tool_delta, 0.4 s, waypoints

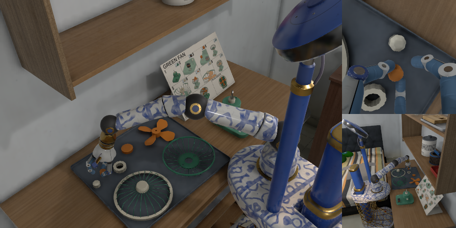R -339 1141 980, -29 95 -8, -66 -14 74, 32, tips 0 -16 146, 26 15 146, -21 15 148. Base. Camera 1190, -3 65 76, 100 4 0

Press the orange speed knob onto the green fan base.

R416487441500499501486t500505498i500500499m505494498 B500500500
